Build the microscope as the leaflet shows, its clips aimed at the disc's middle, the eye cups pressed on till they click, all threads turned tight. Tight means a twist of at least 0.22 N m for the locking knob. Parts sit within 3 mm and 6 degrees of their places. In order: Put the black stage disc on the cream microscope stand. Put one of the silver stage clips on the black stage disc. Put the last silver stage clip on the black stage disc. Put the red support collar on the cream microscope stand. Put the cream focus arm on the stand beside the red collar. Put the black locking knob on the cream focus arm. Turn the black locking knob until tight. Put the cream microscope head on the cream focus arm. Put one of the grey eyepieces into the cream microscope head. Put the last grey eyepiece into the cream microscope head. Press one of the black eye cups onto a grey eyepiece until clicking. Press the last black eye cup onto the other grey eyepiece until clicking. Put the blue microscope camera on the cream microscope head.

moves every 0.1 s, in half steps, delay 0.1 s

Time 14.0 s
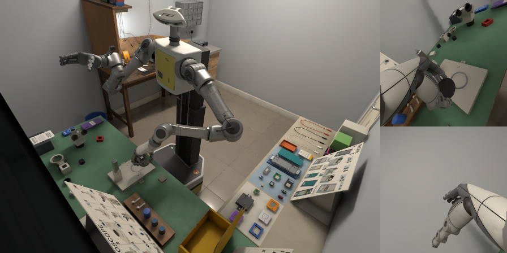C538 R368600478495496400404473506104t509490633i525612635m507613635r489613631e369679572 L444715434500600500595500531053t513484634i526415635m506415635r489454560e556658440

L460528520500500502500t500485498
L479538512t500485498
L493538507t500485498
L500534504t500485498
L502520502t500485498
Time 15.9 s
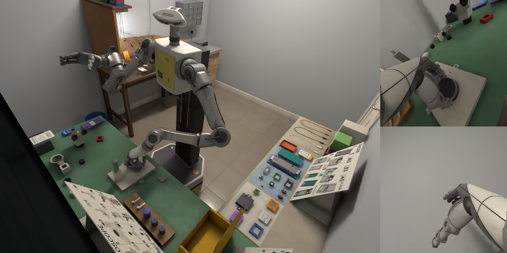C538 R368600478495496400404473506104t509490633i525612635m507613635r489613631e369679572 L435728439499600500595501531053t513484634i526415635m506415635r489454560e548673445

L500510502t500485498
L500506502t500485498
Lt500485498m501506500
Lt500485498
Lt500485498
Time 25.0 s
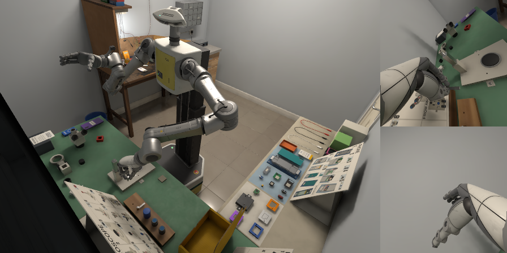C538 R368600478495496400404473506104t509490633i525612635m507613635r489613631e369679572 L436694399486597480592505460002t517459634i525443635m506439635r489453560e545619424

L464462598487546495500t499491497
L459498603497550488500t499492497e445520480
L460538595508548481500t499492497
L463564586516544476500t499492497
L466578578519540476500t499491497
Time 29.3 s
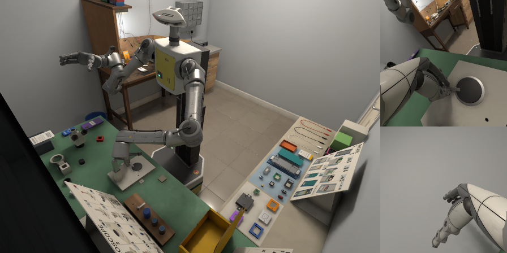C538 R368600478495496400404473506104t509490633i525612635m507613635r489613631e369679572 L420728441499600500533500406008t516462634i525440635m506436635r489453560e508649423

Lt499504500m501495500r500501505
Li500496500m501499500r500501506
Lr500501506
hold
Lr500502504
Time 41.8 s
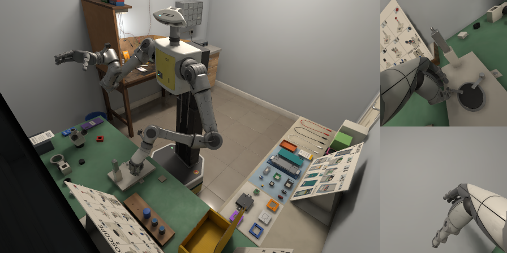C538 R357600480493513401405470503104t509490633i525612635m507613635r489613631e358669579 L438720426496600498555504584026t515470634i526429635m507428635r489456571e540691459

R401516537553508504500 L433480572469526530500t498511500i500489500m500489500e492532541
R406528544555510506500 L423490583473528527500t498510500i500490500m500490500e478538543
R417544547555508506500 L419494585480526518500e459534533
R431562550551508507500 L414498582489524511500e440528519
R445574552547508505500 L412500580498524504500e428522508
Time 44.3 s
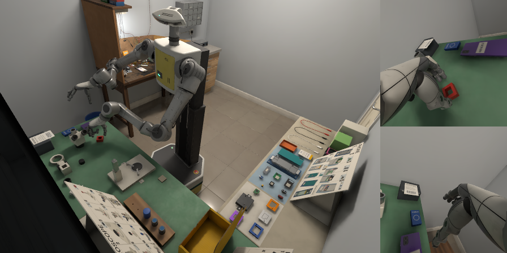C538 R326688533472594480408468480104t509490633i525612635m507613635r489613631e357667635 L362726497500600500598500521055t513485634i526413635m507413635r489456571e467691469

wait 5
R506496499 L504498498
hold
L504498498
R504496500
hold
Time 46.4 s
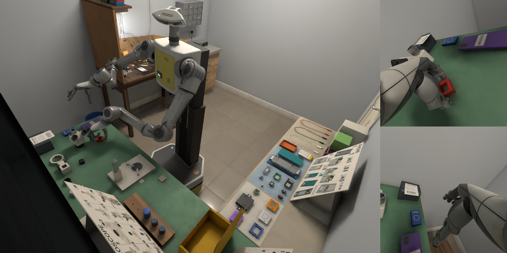C538 R327687533472594480408468480104t509490633i525612635m507613635r489613631e357667635 L362733496500600500598500521053t513483634i526414635m507414635r489456571e469693470

Lt502489500i500510500m500510500
Lt502490500i500511500m500511500
Lt500500499i499500500m500499500
Lt501489497i499503499m500503498r500500499
Lt502477493i499508497m500507496r500500497
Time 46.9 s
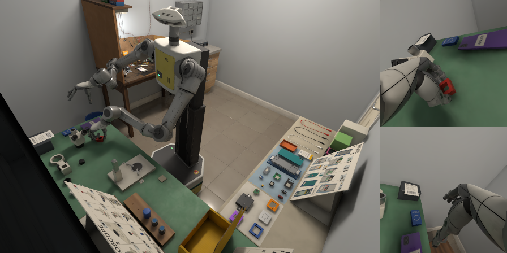C538 R327687533472594480408468480104t509490633i525612635m507613635r489613631e357667635 L362733496500600500598500521037t514475634i525422635m507421635r489456571e469693470

Lt502473492i499513497m500512496
Lt502475492r500500497
Lt502474492i498515497m499514496r500500497
Lt502474492r500500497
Lt502474492r500500497
L504494500t502474492r500499497
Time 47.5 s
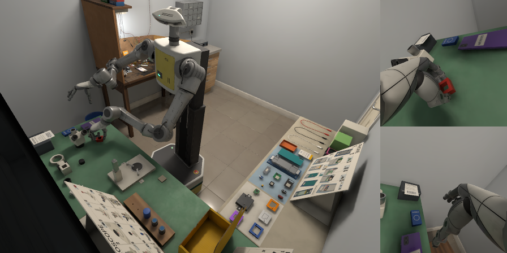C538 R327687533472594480408468480104t509490633i525612635m507613635r489613631e357667635 L362733496500600500598500521034t515473634i525423635m507423635r489456565e469693470

L506478501t502474492m500513496r500499497
L513460509500496504500t502474492r500499497
L537452528502484516500t502474492r500499498
L568456549501472528500t502474492e567548539
L585464561504464534500t502474492r499498499e585560559
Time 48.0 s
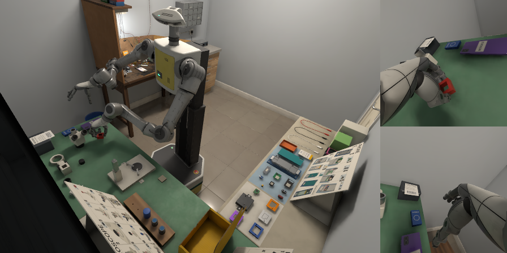C538 R326688533472594480408468480104t509490633i525612635m507613635r489613631e357667635 L367725500492600500595508529034t515473634i525423635m507423635r489455561e477699474

L585470563506464536500t502474492e589560575
L568480553507470529500t502474492e574546568
L549486539506478521500t502474492i499514497
L526494519t501474492
Lt501474492
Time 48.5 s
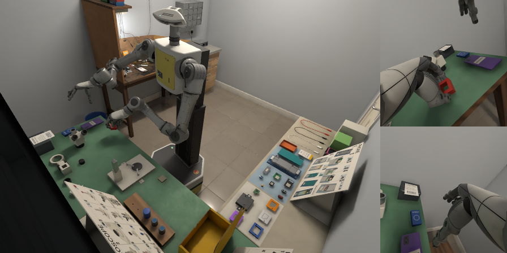C538 R327687533472594480408468480104t509490633i525612635m507613635r489613631e357667635 L384718513466594500579529554034t515473634i525423635m507423635r488453560e495709488

L502500500500500500500t501474492
Lt501474492
Lt501474492 B500499499
Lt501474492 B500491490
Lt501474492 B501477476
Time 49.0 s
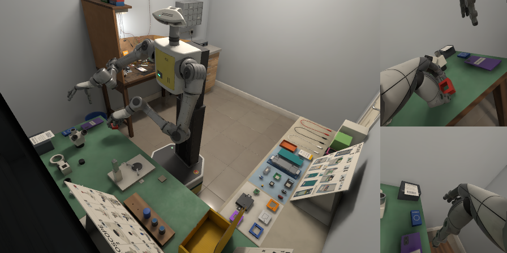C538 R326687534472594480408468480104t509490633i525612635m507613635r489613631e357667637 L383719513466594500579529554034t515473634i526423635m507423635r488453560e493709490

Lt501474492 B502467466
Lt501474492 B502467466
Lt501474492 B501477476
Lt501474492
Lt501474492
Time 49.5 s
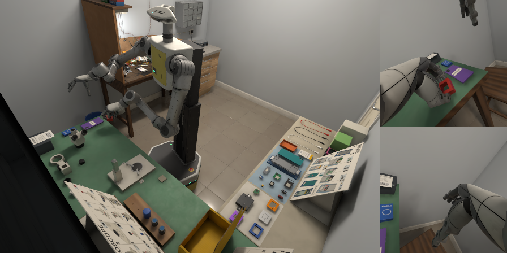C538 R313688563470594483406468490104t509490633i525612635m506613635r489613631e355667659 L367719537467594503585528545034t515473634i526423635m507423635r488453560e477709499

Lt501474492
Lt501474492
Lt501474492
Lt501474492
Lt501474492
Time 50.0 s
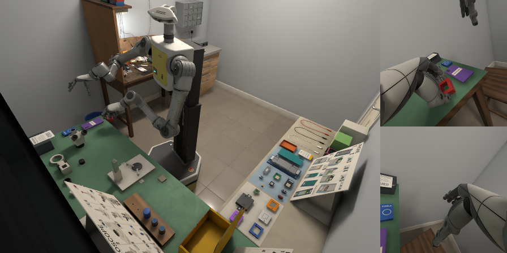C538 R314688561470594483406468489104t509490633i525612635m506613635r489613631e355667659 L369719535467594503584528545034t515473634i526423635m507423635r488453560e477709499

Lt501474492
Lt501474492
Lt501474492
L501494494t501474492
L501484476498498500500t501474492
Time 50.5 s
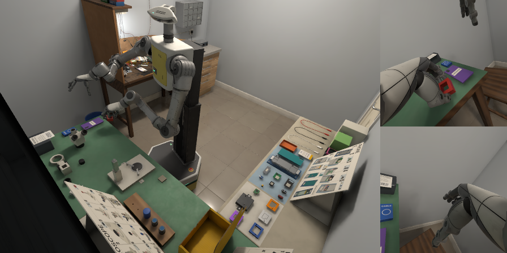C538 R314687561470594483406468489104t509490633i525612635m506613635r489613631e355667659 L369719535466594503584529545034t515473634i526423635m507423635r488453560e477709499

L503472451496496500500t501474492
L502460429496494500500t501474492
L501452413496492502500t501474492e495482450
L500446403494492503500t501474492e494476440
L501442397492492501500t501474492e494474440
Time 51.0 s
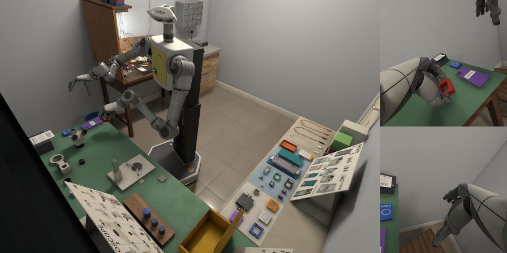C538 R314687561470594483406468489104t509490633i525612635m506613635r489613631e355667659 L368709517465594499582531549034t515473634i526423635m507423635r488453560e476705488

L501442395492490501500t501474492e494472442
L501442397494490503500t501474492e494470442
L501442397494492503500t501474492i499514496
L505442395494492501500t501474492
L509442394494490501500t501474492
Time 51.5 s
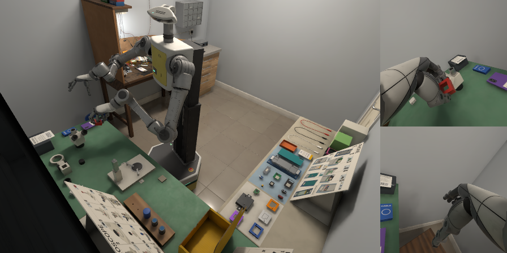C538 R314687561470594483406468489104t509490633i525612635m506613635r489613631e355667659 L368694488465593491578535553034t515473634i526423635m507423635r488453560e476697472

L517448396496490498500t501474492e512462444
L527454394498490496500t501474492i498513497e522460441
L539458395499490494500t501474492e530460444
L551466398503490492500t501474492e537462450
L560472401505488489500t501474492e545462453
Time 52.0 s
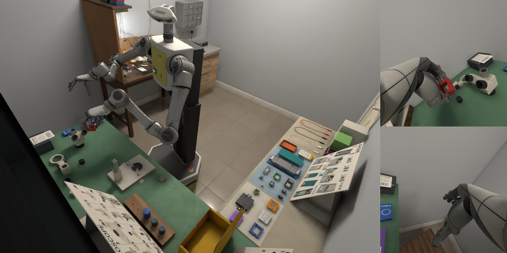C538 R314687561470594483406468489104t509490633i525612635m506613635r489613631e355667659 L374682459469594487574533559034t515473634i526423635m507423635r488453560e483687457

L570480406507488487500t501474492
L579486411508490485500t501474492
L583490416510490483500t501474492
L586494418510490481500t501474492
L588496420510490479500t501474492
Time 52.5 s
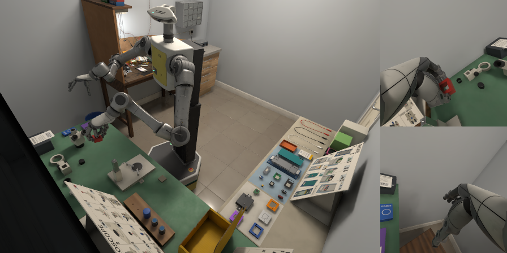C538 R315687561470594483406468489104t509490633i525612635m506613635r489613631e355667659 L394678434483598493571517568034t515473634i526423635m507423635r488453560e499677448

L583500427510490481500t501474492
L572506438508492483500t501474492
L555516452505492487500t501474492
L533530470503494492500t501474492
L517540486t501474492
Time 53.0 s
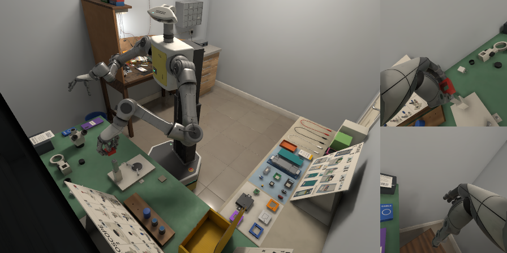C538 R315687561470594483406468489104t509490633i525612635m506613635r489613631e355667659 L413681417498600500567501574034t515473634i526423635m507423635r488453560e511671445

L506540497500500498500t501474492
L502530502t501474492
L500516504t501474492
L502506502t501474492
L502500502t501474492
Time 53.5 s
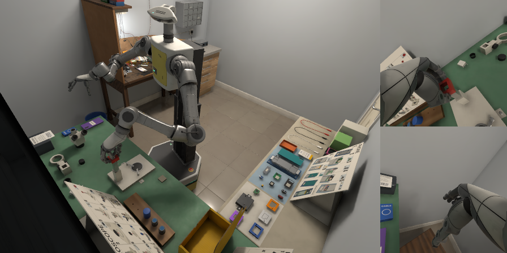C538 R315687561470594483406468489104t509490633i525612635m506613635r489613631e355667659 L415690416500600500567500574034t515473634i526423635m507423635r488453560e513674447

Lt501474492
Lt501474492
Lt501474492
Lt501474492
Lt501474492
Lt501474492
Lt501474492
L498496504t501474492
Lt501474492
L500498504t501474492
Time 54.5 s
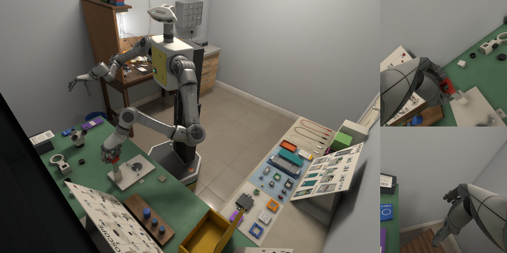C538 R315687561470594483406468489104t509490633i525612635m506613635r489613631e355667659 L414690416500600500567500574034t515473634i526423635m507423635r488453560e512674447

Lt501474492
Lt501474492
Lt501474492m499513496
L502500502t501474492
L504504502498498502500t501474492
L504508502t501474492
L502510502t501474492
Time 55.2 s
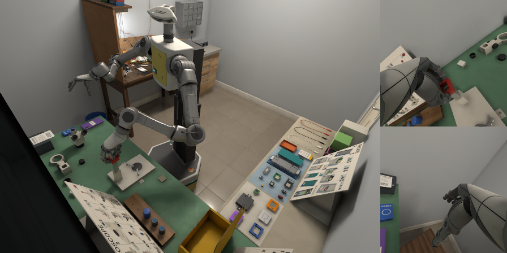C538 R315687561470594483406468489104t509490633i525612635m506613635r489613631e355667659 L415690417499600500567501575034t515473634i526423635m507423635r488453560e513675448

L502510502t501474492
L502510502t501474492
L502508502t501474493
L502508502t501474493
L500510502t501474492
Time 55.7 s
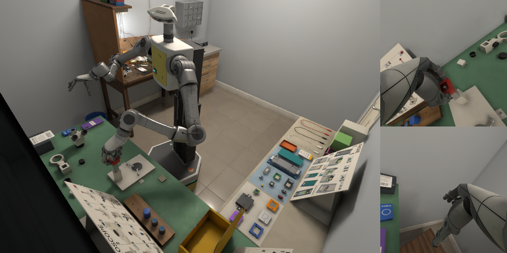C538 R315687561470594483406468489104t509490633i525612635m506613635r489613631e355667659 L415694416499600499566501575034t515473634i526423635m507423635r488453560e514676450

L500510502t501474492
L502508502t501474492
L502508502t501474492
L502510502t501474492e500498498
L500510502t501474492
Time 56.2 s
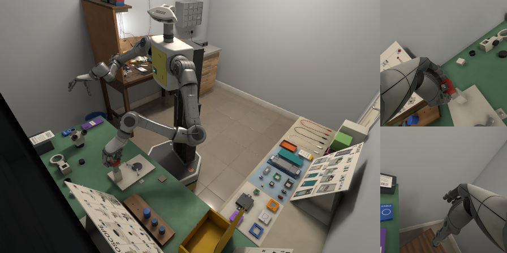C538 R315687561470594483406468489104t509490633i525612635m506613635r489613631e355667659 L415697417499600499566501575034t515473634i526423635m507423635r488453560e515677450

L500508502t501474492
L502508502t501474492
L502510502t501474492
L502510502t501474492
L502508502t501474492
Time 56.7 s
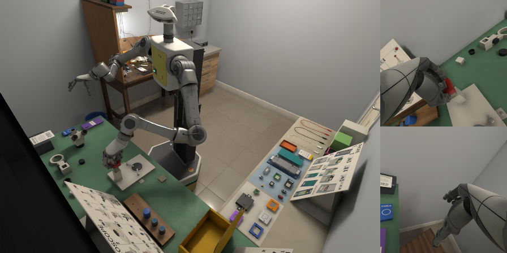C538 R315687561470594483406468489104t509490633i525612635m506613635r489613631e355667659 L415700416499600499566501575034t515473634i526423635m507423635r488453560e515678451

L500508502t501474492
L500510502t501474492
L502508502t501474492
L502508502t501474492
L500508502t501474492
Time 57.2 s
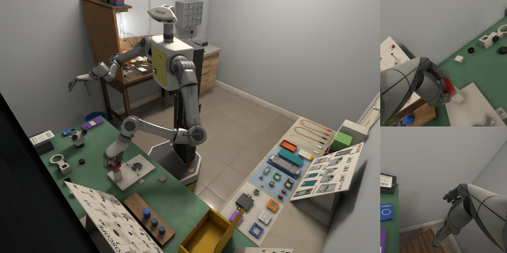C538 R315687561470594483406468489104t509490633i525612635m506613635r489613631e355667659 L415703416499600499566501575034t515473634i526423635m507423635r488453560e516679452

L500510502t501474492
L502510502t501474492
L502508502t501474492
L502508502t501474492
L502510502t501474492
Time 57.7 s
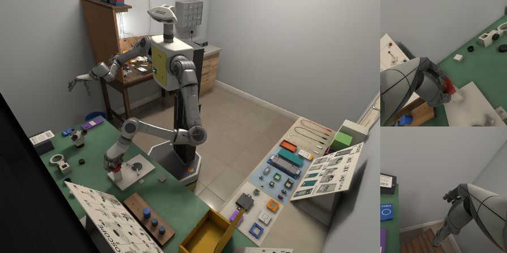C538 R315687561470594483406468489104t509490633i525612635m506613635r489613631e355667659 L415706416499600499566501575034t515473634i526423635m507423635r488453560e516681453

L500510502t501474492
L500510502t501474492
L500508502t501474492
L502504502t501474492
Lt501474492
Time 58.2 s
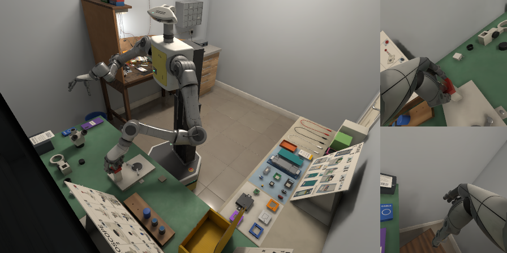C538 R315687561470594483406468489104t509490633i525612635m506613635r489613631e355667659 L415709417499600499566501575034t515473634i526423635m507423635r488453560e516682454

Lt501474492i499514496
Lt501474492
L502498502t501474492
Lt501474492
Lt501474492
Lt501474492
Lt501474492
Lt501474492
Lt501474492
Lt501474492
Lt501474492
Lt500487497i499507499m500506498
Lt500501500i500501500m500501500
Li500499500m500499500
hold
Lt500500499i500499500m500499500
Lt500501500i500499500m500499500
Lt499505500i500495500m500495500
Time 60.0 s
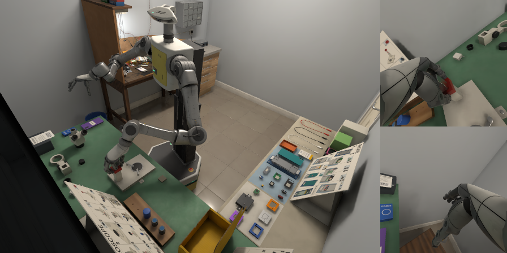C538 R315687561470594483406468489104t509490633i525612635m506613635r489613631e355667659 L415709417499600499566501575039t514476634i527421635m507420635r488453560e516682454

Lt499506500r500502505
Li499497500r500501505
Lt500502500i499500500m499500500r500501506
Lm500501500r501501506
hold
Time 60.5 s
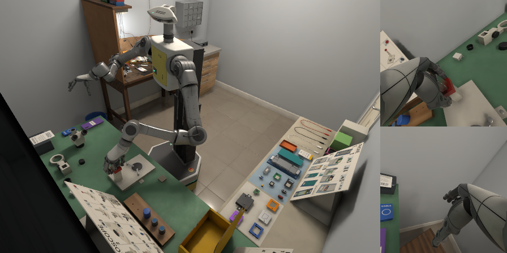C538 R315687561470594483406468489104t509490633i525612635m506613635r489613631e355667659 L415709417499600499566501575049t513482634i526417635m507416635r489455567e516682454

Lm500501500r500502504
Lr500501502
hold
L500488502
L500470502
L500452502
